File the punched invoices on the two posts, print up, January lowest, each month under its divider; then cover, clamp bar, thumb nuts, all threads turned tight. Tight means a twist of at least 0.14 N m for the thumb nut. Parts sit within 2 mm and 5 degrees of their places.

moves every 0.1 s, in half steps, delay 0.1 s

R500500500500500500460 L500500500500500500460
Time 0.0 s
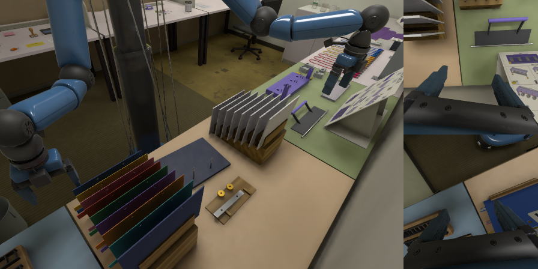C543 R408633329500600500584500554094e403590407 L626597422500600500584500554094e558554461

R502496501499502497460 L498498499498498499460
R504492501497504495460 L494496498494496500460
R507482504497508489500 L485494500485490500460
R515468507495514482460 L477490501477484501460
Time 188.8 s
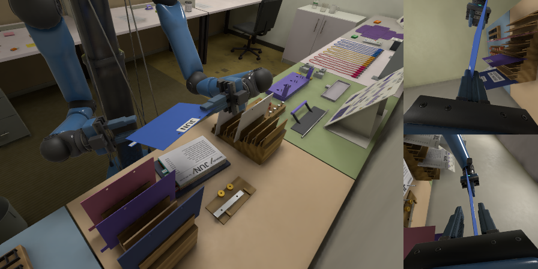C543 R462598363595477522472406520032e386631425 L506586366424509436528594480004e501616455

R567484514
R557486513
R533492508
R514496502501502498500
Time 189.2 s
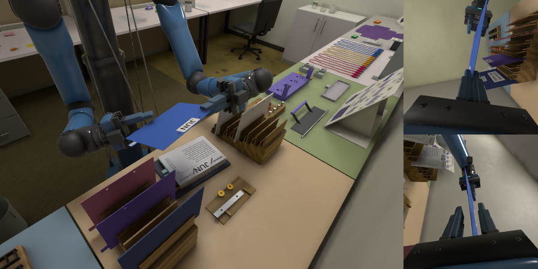C543 R474595366595477522472406520032e386631422 L506586366424509436528594480004e501616455

hold
R499500502500500500500
R499500502500500500468
hold
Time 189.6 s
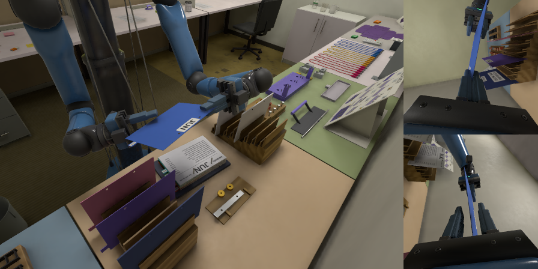C543 R475595366595476521472406520032e385631422 L506586366424509436528594480004e501616455

hold
hold
hold
hold
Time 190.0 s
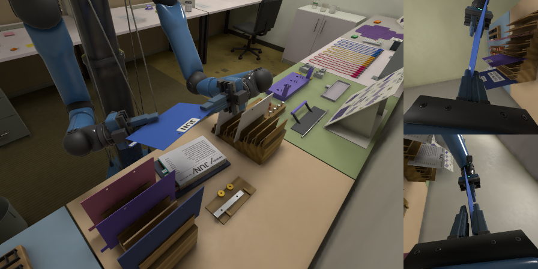C543 R476595366595476521472406520007e385631422 L506586366424509436528594480004e501616455

L500498500500500500521
hold
hold
hold
hold
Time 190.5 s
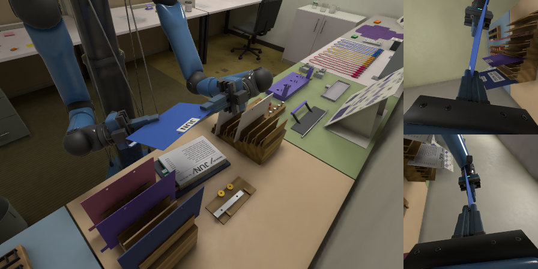C543 R476595366595476521472406520004e385631422 L506586366424509436528594480010e501616455

hold
L501500503
L512496508
L529492515
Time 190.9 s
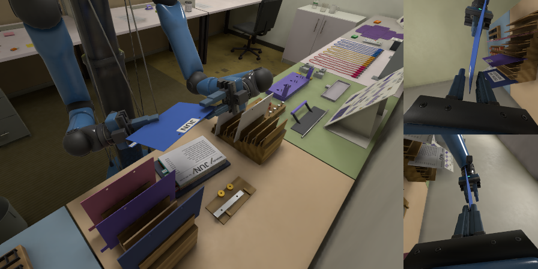C543 R475595366595476521472406520004e385631422 L506586366424509436528594480025e501616455

R499500502 L551486526
R496502505 L561484532
R485508514503504505500 L543488524
R476516524508508509500 L517496512
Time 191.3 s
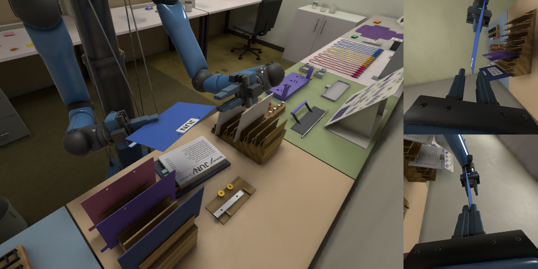C543 R475596367595476521472406520004e385631423 L517583372424508436528594480025e506613456

R478522537512514514500
R489524549517518520500 L498498499503500499500
R518520558519520520500 L496506499507496498500
R544516562519520520500 L496514499511492497500
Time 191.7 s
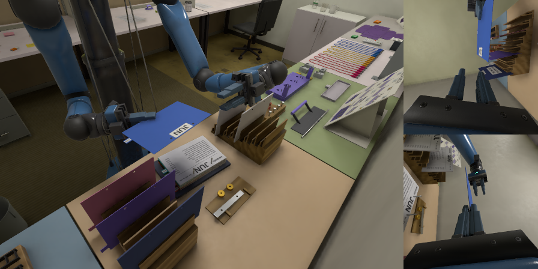C543 R472601376599487507487402512004e377628437 L518583372424510436528594481025e508612456

R552528562517516518500 L497522497516490497500
R553544558514514515500 L495526496521488494500
R546562554509512511500 L491530495525486493500
R538576552505506506500 L491530495527486494500
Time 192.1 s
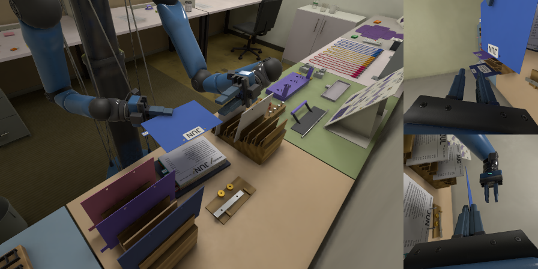C543 R483608389600500494500400501004e360625437 L517588372430522432532595497025e505614457

R525588541 L490532497527484494500
R509594526 L492534500530484492500
R498592514 L492536500530484492500
R494582506 L492536498530482492500
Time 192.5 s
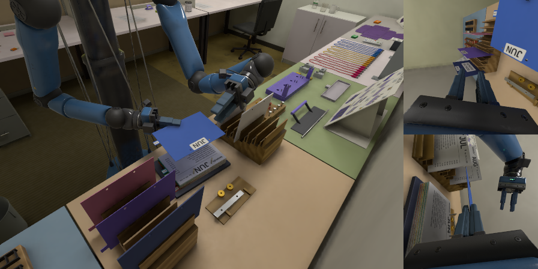C543 R487628397600502493502400500004e354624429 L515596371440540431536591521025e502616458

R495560503 L492536500530482492500
R497530501 L492534500530484492500
R499510502 L494526500523488494500
L496514499514492496500
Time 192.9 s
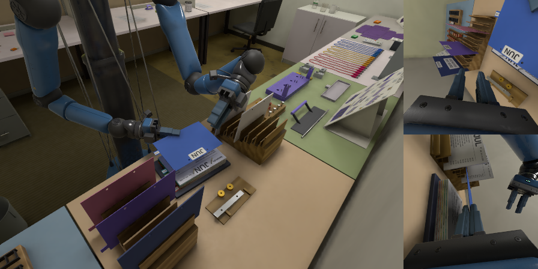C543 R486639397600502493502400500004e354624429 L513603371451558435536581545025e499617456

L497508501507496498500
hold
L500500500
hold
hold
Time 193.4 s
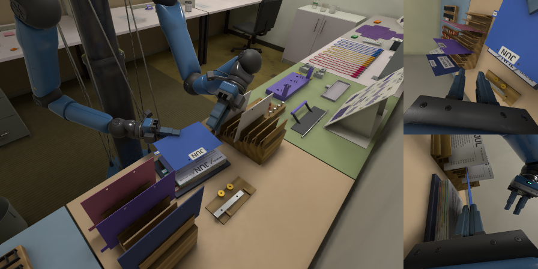C543 R486639398600502493502400500004e354624429 L513605371454561436536579550025e498617456

R504500495
R510504486
R518506476499502502500
R522508471
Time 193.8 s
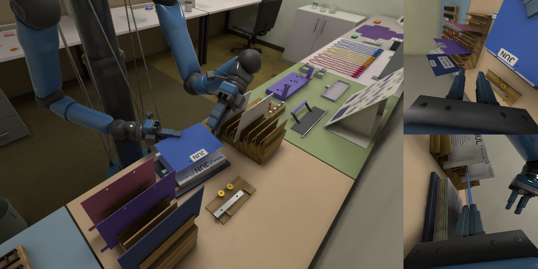C543 R488639396600502493502400500004e355624429 L513605371454561436536579550025e498617456

R515506479
R507506492
R502508501
R499514502502500501500
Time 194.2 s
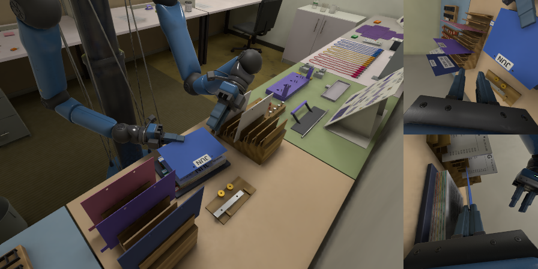C543 R491641392600503492503400500004e360626429 L513605371454561436536579550025e498617456

R498516499505500504500
R501516498507500504500
R502514501508500507500
R500510500510500509500
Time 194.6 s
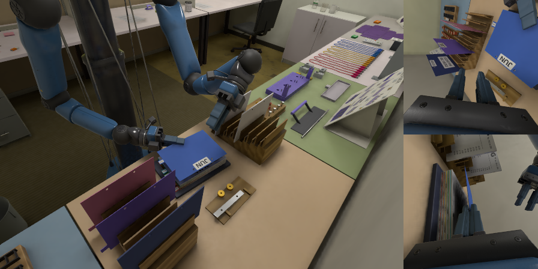C543 R491645392600506492505400496004e360626428 L513605371454561436536579550025e498617456

R500504500508500507500
R501502498507500504513
hold
hold
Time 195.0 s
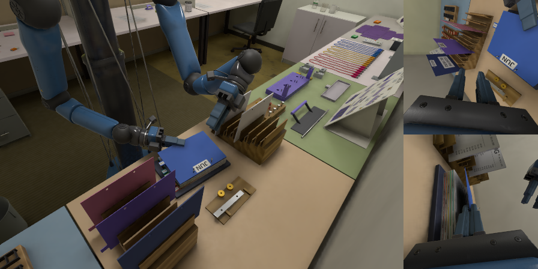C543 R491646392599511493510401490004e361626429 L513605371454561436536579550025e498617456

hold
hold
hold
R482496503 L501498509497498501506
R463494505500498500500 L503496524495496503500
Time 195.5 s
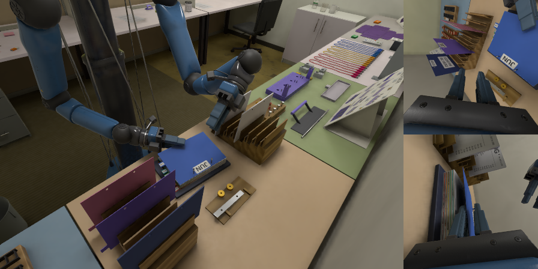C543 R491646392599511493510401490017e361626429 L513605371454561436536579549025e498617456

R450494505 L507492550488492505500
R446490506498498499500 L512490577483488507500
R465480506496496499500 L513488592478484510500
R492470506492494498503 L514488596476484509500
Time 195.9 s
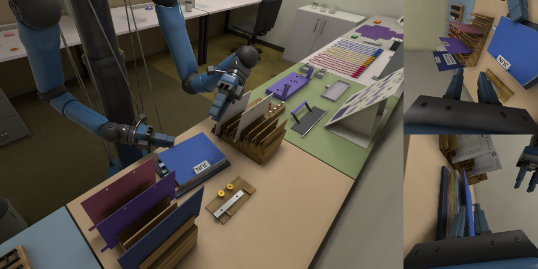C543 R480644393599511494510401491017e355623436 L515603384457552427529585544031e495622465

R512452514483490495500 L516488597478484510500
R523434522475484492500 L517488595477484512500
R535426530471482491500 L517488595476484511500
R543424538469482491500 L518486598476484509500
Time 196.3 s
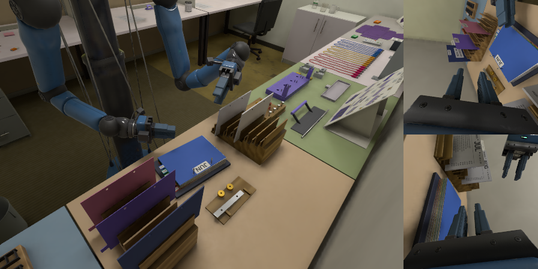C543 R483632396600506502506400506020e355623436 L518600405464534413517594530031e484629482

R545428543469480491500 L518486598478484510500
R545436543469480491500 L518488598476484509500
R545458543469482491500 L518488598476484509500
R546480541469482491500 L518488596478486510500
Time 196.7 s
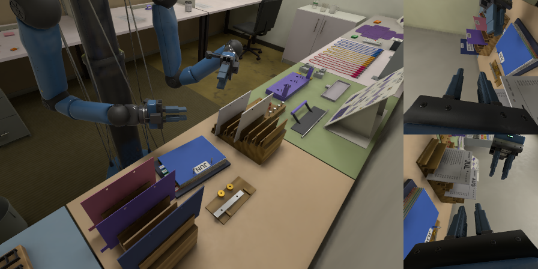C543 R493617406599501516496405530020e361627428 L522597427474516405507599514031e472631491

R549492538469480491500 L516490584481488509500
R552498535469480491500 L512492569483490507500
R553500533469482491500 L508496540490494505500
R547500529469482491500 L505498516
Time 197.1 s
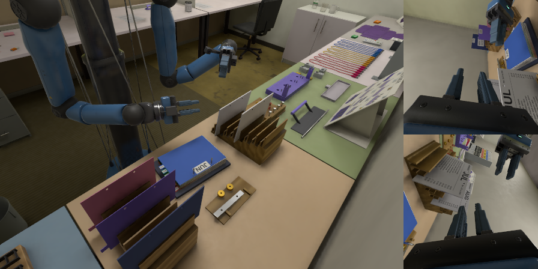C543 R504616414595499530483415550020e372630422 L525595444482501402501600501031e465632492

R538500520469480491500
R527500508471480491500 L500500500500500500500
R517500499471482491500
R511502493469482491500
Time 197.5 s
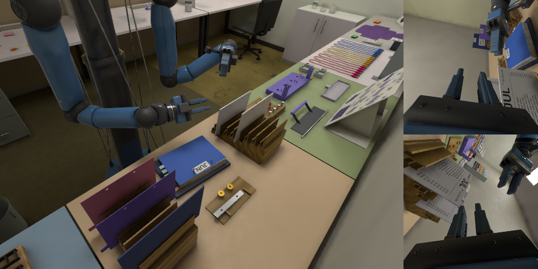C543 R512616418590501544469430564020e384632418 L525595445482500402500600500031e465632492

R509502492469482491500
R511500493469482491500
R511502491469480492500
R509502490469480492500
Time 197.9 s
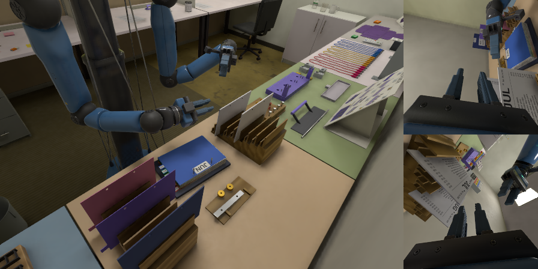C543 R514616416583506555455449573020e392632414 L525595445482500402500600500031e465632492

R509502490469482491500
R509504492469482491500
R509510490469482491500
R509518490469482491500
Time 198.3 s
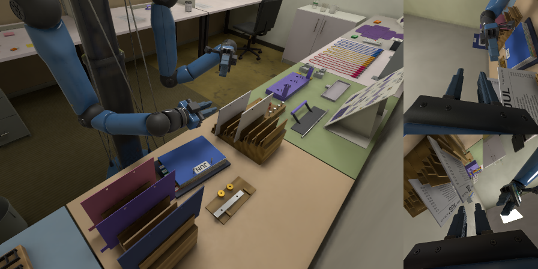C543 R516617414575514565441471575020e402631410 L525595445482500402500600500031e465632492

R509522490471482491500
R509522490473482494500
R506516494478488495500
R503510497487494496500
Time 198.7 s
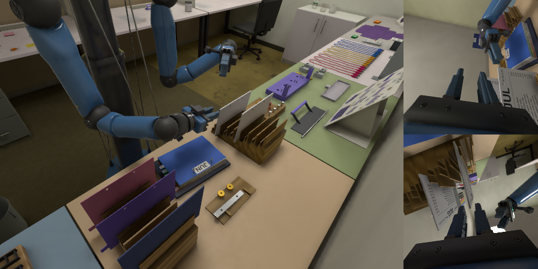C543 R518622412567524570430491570020e409629406 L525595445482500402500600500031e465632492

hold
hold
hold
hold
R508502509
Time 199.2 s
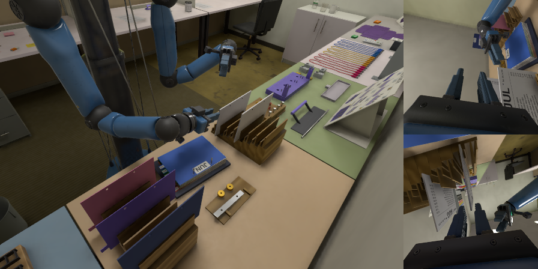C543 R519623412566526570428494570020e410628405 L525595445482500402500600500031e465632492

R517506518
R533512535
R546518548
R538516541
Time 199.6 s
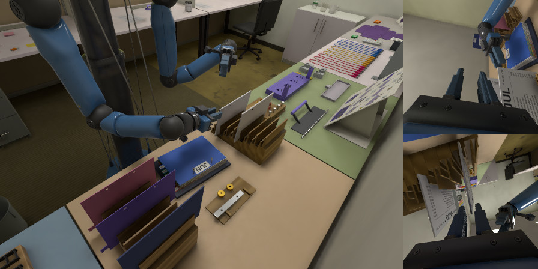C543 R523624416566526570428494570020e412628406 L525595445482500402500600500031e465632492

R521508525
R509502511500500500500
hold
hold
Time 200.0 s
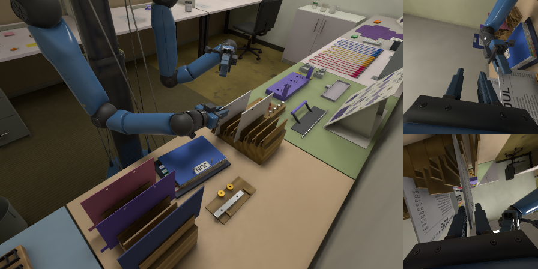C543 R528627423566526570428494569020e415627407 L525595445482500402500600500031e465632492

R500500500500500500479
hold
hold
hold
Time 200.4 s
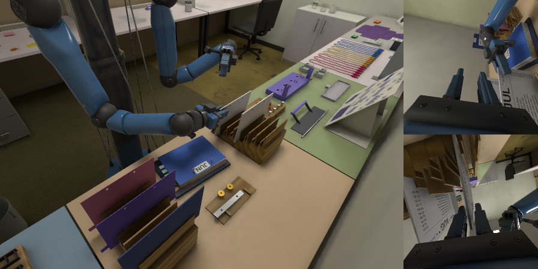C543 R528627423566526571428494569020e415627407 L525595445482500402500600500031e465632492

hold
hold
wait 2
R499490497
R497474495
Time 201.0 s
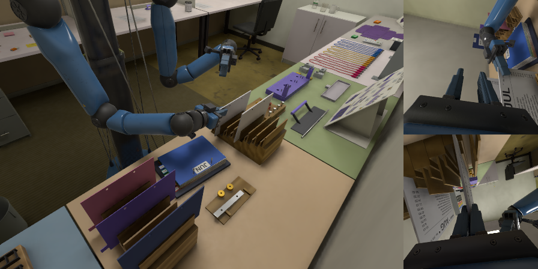C543 R528627423566526571428494569008e415627407 L525595445482500402500600500031e465632492

R495444490
R493418487
R492402485
R493400483
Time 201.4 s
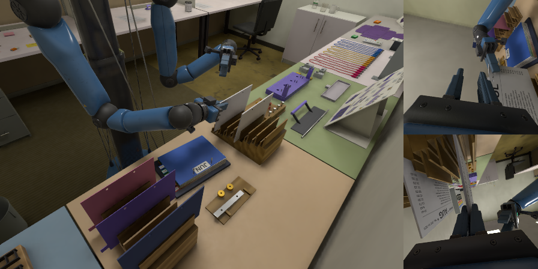C543 R528616421566526570428494570008e418626405 L525595445482500402500600500031e465632492

R491404482502500501500
R491414481505500504500
R490440472514500509500
R489466461521502515500
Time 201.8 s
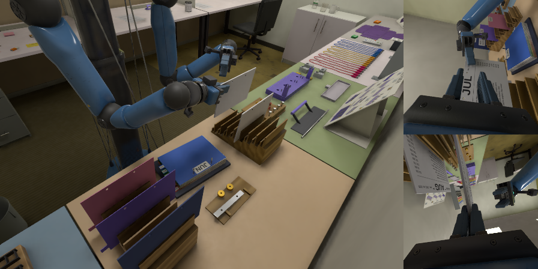C543 R526595416566527570429492570008e425623401 L525595445482500402500600500031e465632492

R486484452525504520500
R485492447528504523500
R485492447528504523500
R485492447526504525500
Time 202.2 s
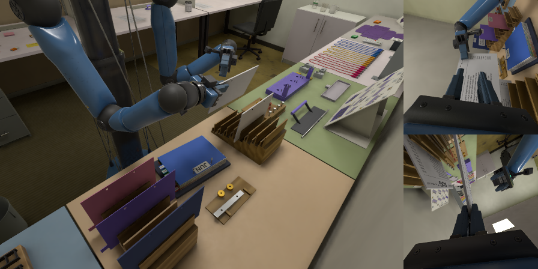C543 R523590406564523574433469568008e427621395 L525595445482500402500600500031e465632492

R486494445528504525500
R486492445528504523500 L499500497498500499500
R486492445528504523500 L495504484492500498500
R486492445528504523500 L491508468487500494500
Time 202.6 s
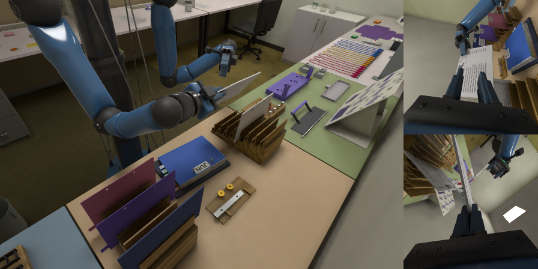C543 R520588394562520576443444560008e427618389 L525595445482500402500600500031e465632492

R486492445526504523500 L484512449478500489500
R487492448526504523500 L479516433471498487500
R488492452528504523500 L476520423467498486500
R490494459528504525500 L475520425467500484500
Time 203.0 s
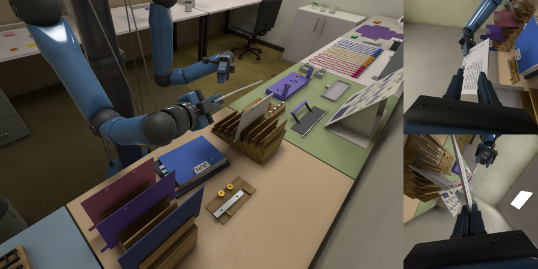C543 R517587382561515578458423548008e427616382 L522598434482486403508598484031e456631492

R493496475526504525500 L481516440473500487500
R499496491525504520500 L488512459481498492500
R501498498521504515500 L492506479489498495500
R499498502512502510500 L498502493
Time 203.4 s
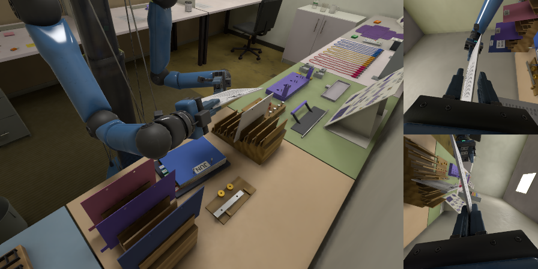C543 R515586376561510579474409532008e427615379 L518602420480468407517592465031e453631495

R499498502505500504500
hold
R500498500
hold
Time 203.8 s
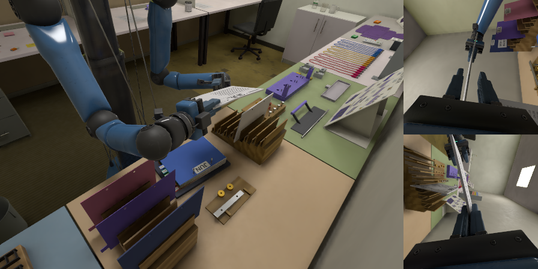C543 R515586376561509579479406527008e427615380 L518602420480467408518591463031e453631496

L498498499
L495494490
L493490477502500501500
L490482453503500499500
L485476435503500499500
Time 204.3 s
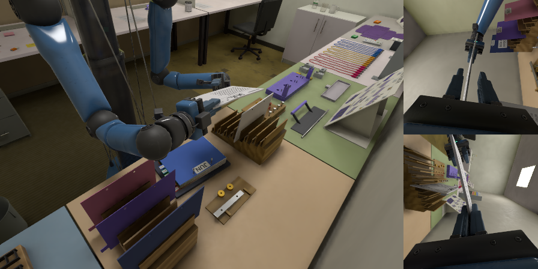C543 R515586376561509579479406527008e427615380 L517601417480467408518591464031e453631496

L487480446
L491486468502498501500
L496492486
hold
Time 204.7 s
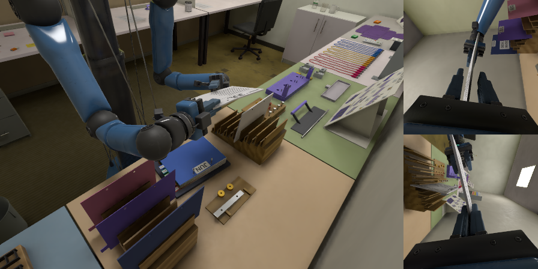C543 R515586376561509579479406527008e427615380 L514597406480468407518592465031e456631497

hold
L499500502500500500468
L500500500
L500500500
